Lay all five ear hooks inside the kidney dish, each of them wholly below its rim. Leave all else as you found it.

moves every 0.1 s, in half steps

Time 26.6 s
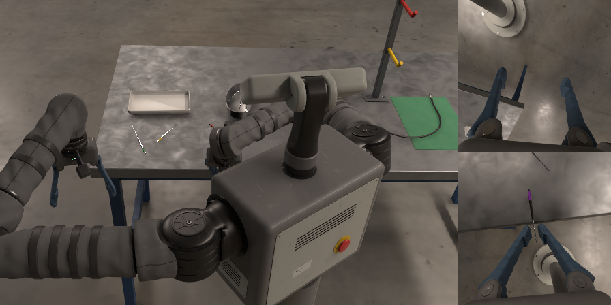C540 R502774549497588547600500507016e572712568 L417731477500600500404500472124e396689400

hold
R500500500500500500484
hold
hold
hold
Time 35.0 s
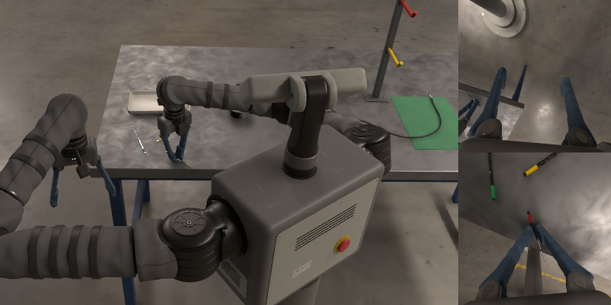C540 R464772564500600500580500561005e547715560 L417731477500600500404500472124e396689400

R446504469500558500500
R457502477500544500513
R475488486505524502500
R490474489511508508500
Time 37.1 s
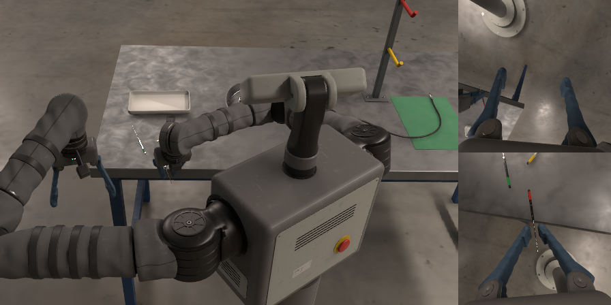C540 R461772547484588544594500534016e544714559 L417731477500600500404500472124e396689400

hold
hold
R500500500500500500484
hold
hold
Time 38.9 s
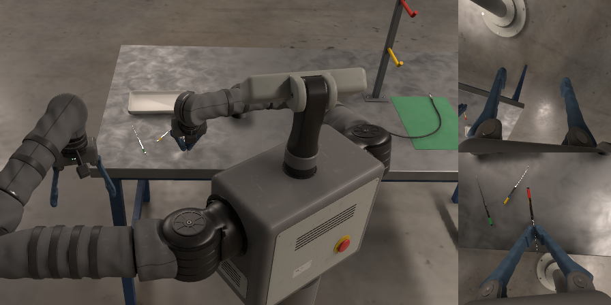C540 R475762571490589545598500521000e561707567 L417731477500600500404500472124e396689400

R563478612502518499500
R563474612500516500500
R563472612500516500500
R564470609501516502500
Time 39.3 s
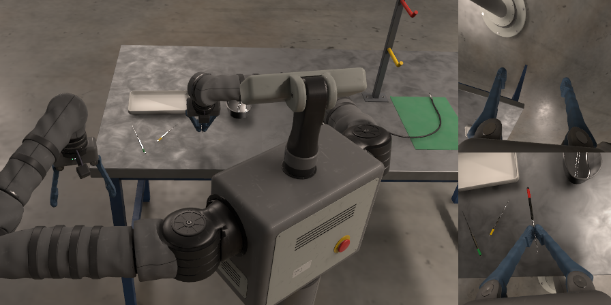C540 R486757591495589546599500511000e573704570 L417731477500600500404500472124e396689400

R565470611503516501500
R565472611502516499500
R563476612502516499500
R563482612502516499500
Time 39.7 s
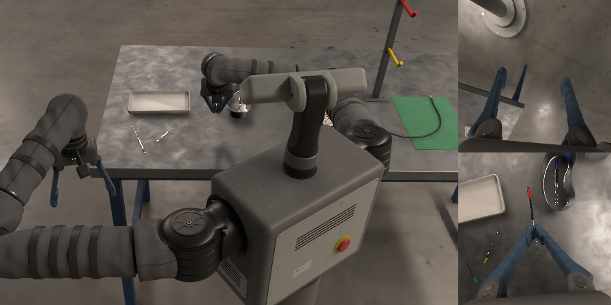C540 R498752611500588547600500501000e581702571 L417731477500600500404500472124e396689400

R565486611503516501500
R564492609503516501500
R562494605501516502500
R551496588500514500500
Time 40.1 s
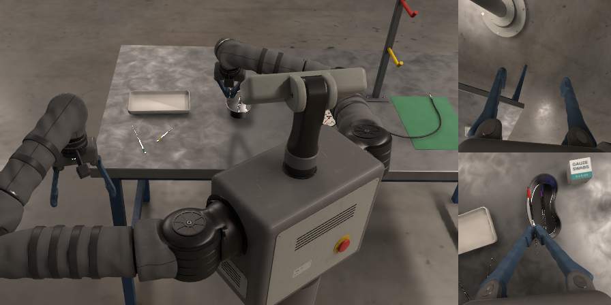C540 R509751631504588546600500491000e584701571 L417731477500600500404500472124e396689400

R540496570502510499500
R522496540502506499500
R509498518
hold
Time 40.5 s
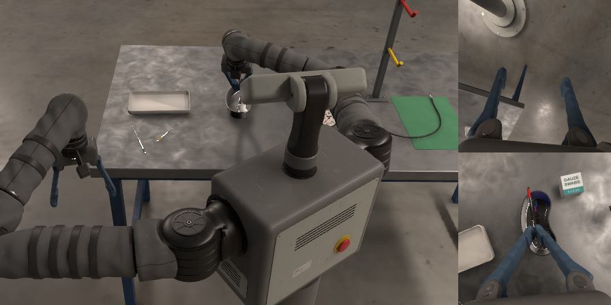C540 R515750640507589546599500486000e584700571 L417731477500600500404500472124e396689400

hold
hold
R500526500496500502500
R500552500490500503500
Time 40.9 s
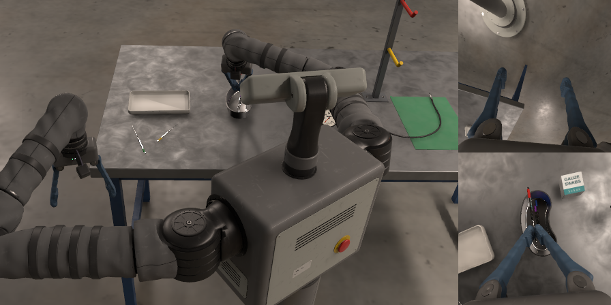C540 R515752640506589545599500486000e584701571 L417731477500600500404500472124e396689400

R501580497486500503500
R501586497483500502500
R501578497486500503500
R499560498489500501510
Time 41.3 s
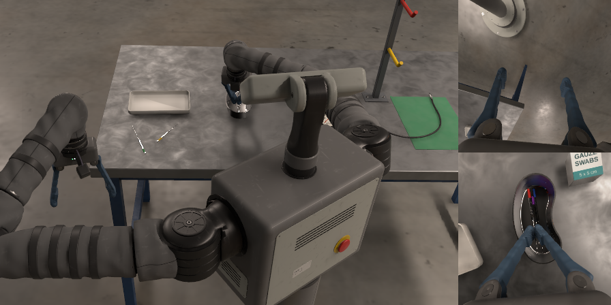C540 R515767640505593536599500485000e581706570 L417731477500600500404500472124e396689400

R499534498494500501507
hold
hold
hold
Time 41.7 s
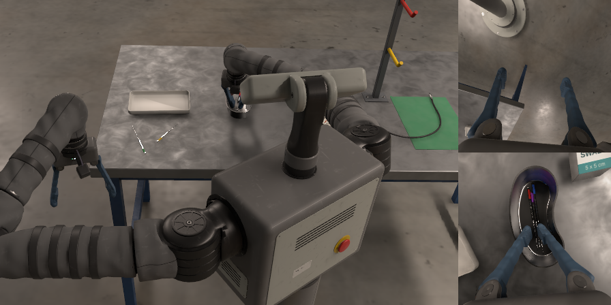C540 R515770640505594534599500485013e580708570 L417731477500600500404500472124e396689400

hold
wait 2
R500474500500500500487
R495446498501500502500
R470426481497506508500
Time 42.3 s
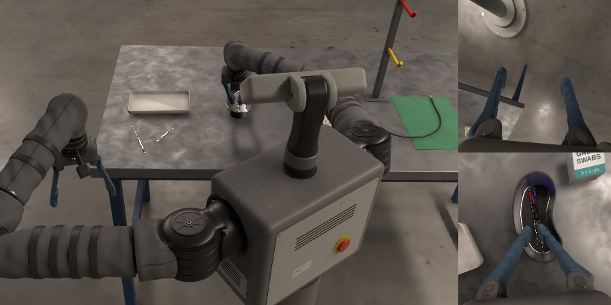C540 R514764639505594535599501485011e581706570 L417731477500600500404500472124e396689400

R439432464494512514500
R406460442491516518500
R384490429489518519500
R373510421488520520500
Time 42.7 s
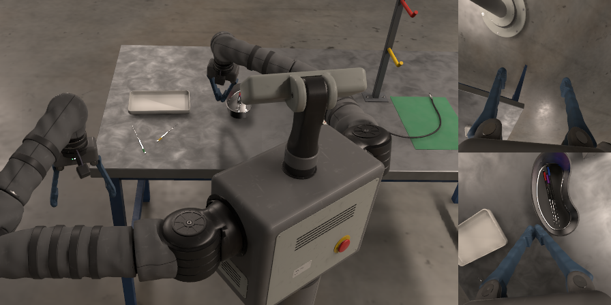C540 R497757629497595530596511475000e574703570 L417731477500600500404500472124e396689400

R370514420486520521500
R370516420486518521500
R369516418488516520500
R369516418488516520500
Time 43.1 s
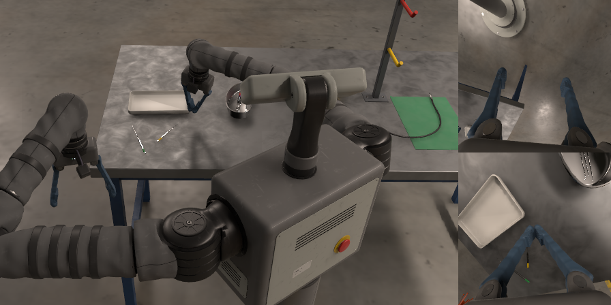C540 R474760615488597522591519463000e559705567 L417731477500600500404500472124e396689400

R370514420488516520500
R374514423487516518500e419502467
R383512427488514517500
R405510440491512513500
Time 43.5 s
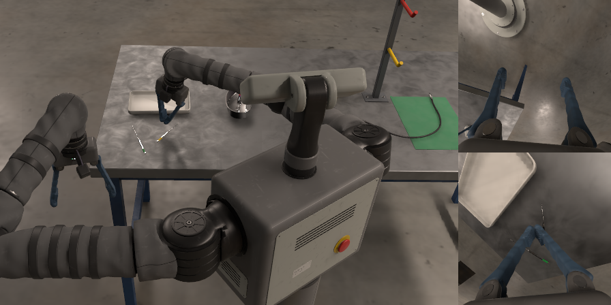C540 R452763601480597516584525453000e544706561 L417731477500600500404500472124e396689400

R431508456492508511500
R461506475
R481502489
hold
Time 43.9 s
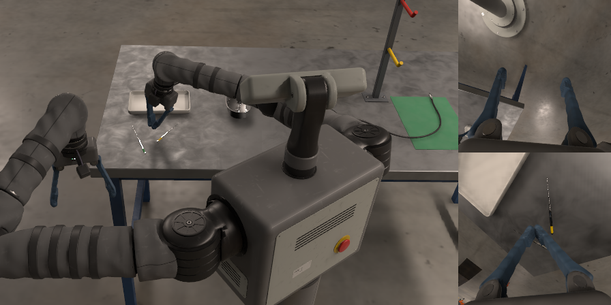C540 R444764597477596514582527450000e537706557 L417731477500600500404500472124e396689400

R500500500501500502500
R500500500
hold
hold
R509514500
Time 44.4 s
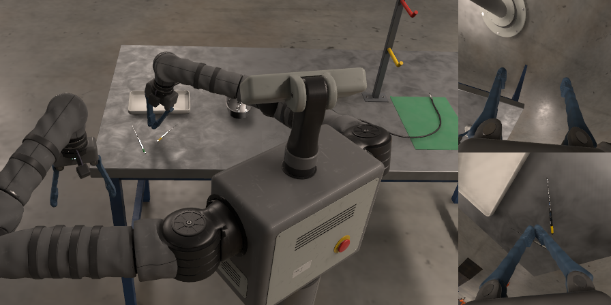C540 R444764597476596514582528450000e538706557 L417731477500600500404500472124e396689400

R518530500500498500500
R519542502
R512540501
R504532500
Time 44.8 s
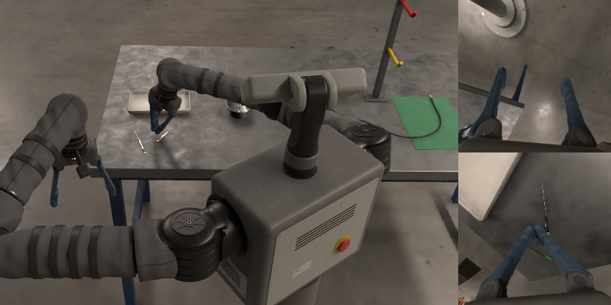C540 R447770597476596514583528451000e541710558 L417731477500600500404500472124e396689400

R502522499
R509512496
R520506490500504500500
R533504481500510500500
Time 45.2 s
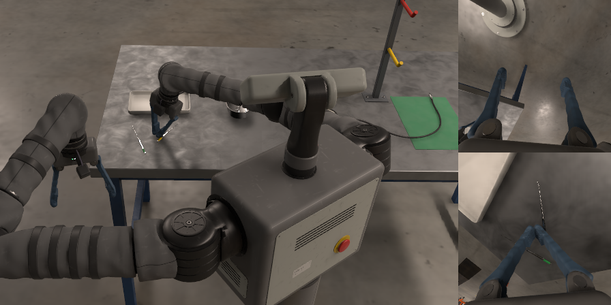C540 R448772596476596514582528451000e543712559 L417731477500600500404500472124e396689400

R544504476499516498500
R545504473499514498500
R537502477499508498520
R525490483496502496500
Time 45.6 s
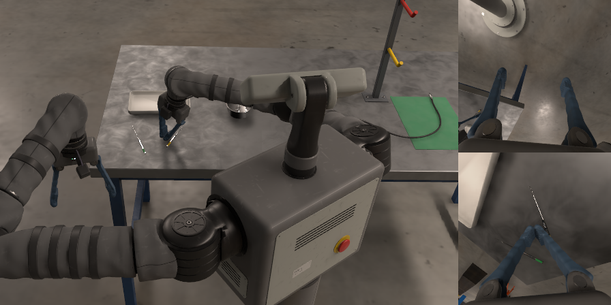C540 R454772592477596517578528444000e551714562 L417731477500600500404500472124e396689400

R516476492492500488500
R515464495485500479500
R519464493478500471500
R521468492478500469500
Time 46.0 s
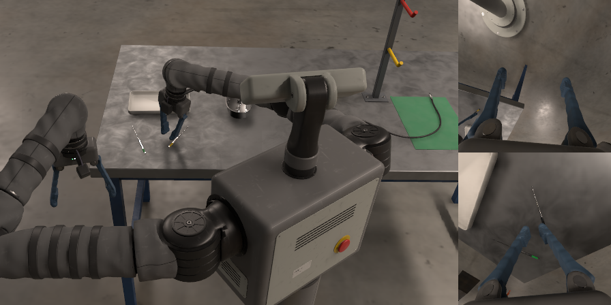C540 R458768591485598511580518442020e547709561 L417731477500600500404500472124e396689400

R517474494480500474500
R512484496489500483500
hold
R502498499
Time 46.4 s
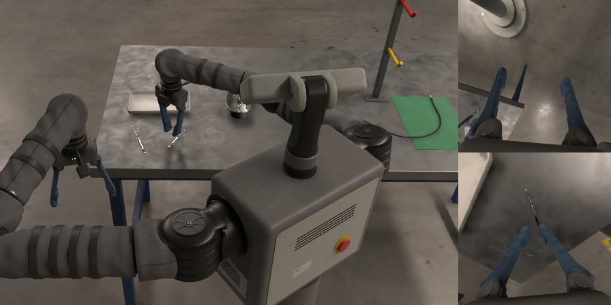C540 R461764589500600500581500441020e539704558 L417731477500600500404500472124e396689400

hold
hold
R507514496500486500500
R513528494500474500488
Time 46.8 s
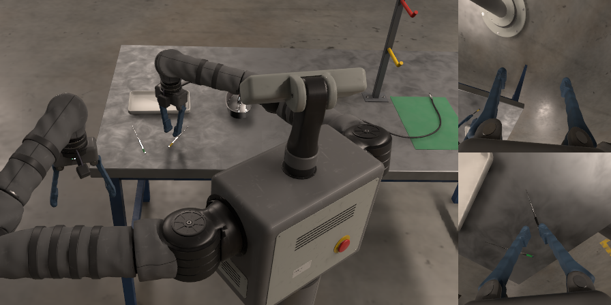C540 R462765589500600500584500445020e539704559 L417731477500600500404500472124e396689400

R515538495500472500500
R511538495500478500500
R505534497
R502526499
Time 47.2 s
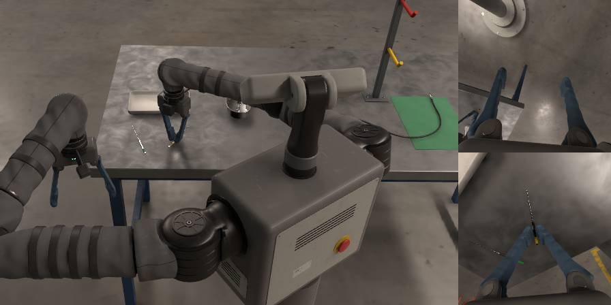C540 R463771588500600500590500456006e542708559 L417731477500600500404500472124e396689400

R504516498500508500500
R508506494500522500500
R517506489500540500500e522496513
R524506481500556500500
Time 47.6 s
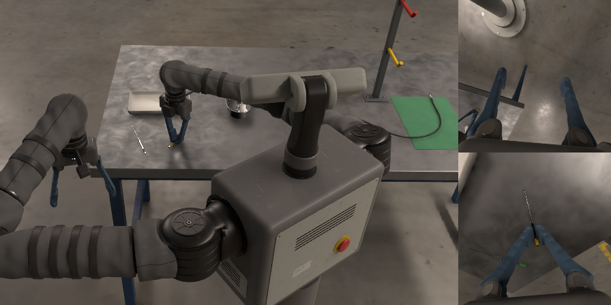C540 R465772587500600501582501442005e544709560 L417731477500600500404500472124e396689400

R538504461497572499500
R551504441497582499500
R550504430497588499500
R540504433499590498500
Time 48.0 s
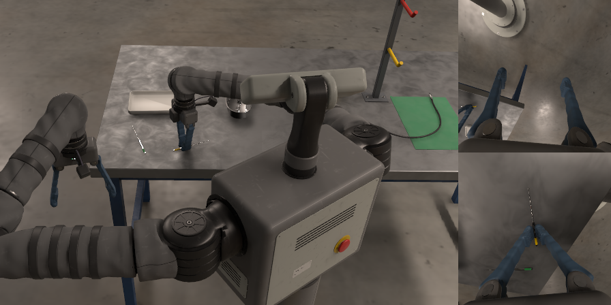C540 R473772578499600501543501410005e555708565 L417731477500600500404500472124e396689400

R524504441497592499500
R513506451497592499500
R503504456497592499500
R496504457497592499500
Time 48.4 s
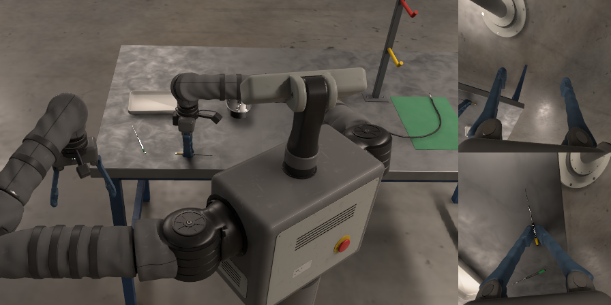C540 R475772570500600501487501401004e559705567 L417731477500600500404500472124e396689400

R490504458497592499500
R486504462498592501500
R478504466498592501500
R473504469500590500500
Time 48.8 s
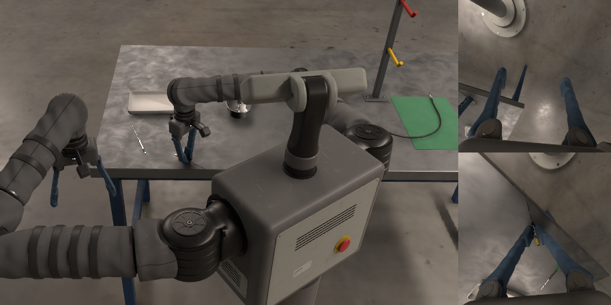C540 R473772563500600500436500423004e556700567 L417731477500600500404500472124e396689400

R471504474500584500500
R472504480498576501500
R476504488498560501500
R480502492501544502511
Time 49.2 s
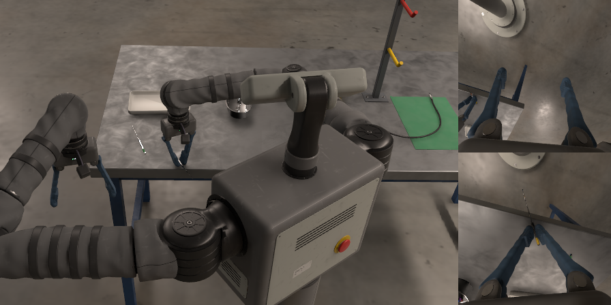C540 R469772560501600500409500459005e551697565 L417731477500600500404500472124e396689400

R487488496504524504500
R496474496513508507500
R509470482527496513500
R521478462540492518500
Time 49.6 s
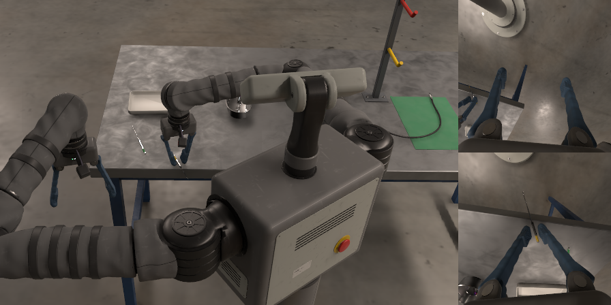C540 R468769558497600507407500464016e552693566 L417731477500600500404500472124e396689400

R527490451548490520500
R528494448548490520500
R521496458540492518500
R515496468531494513500
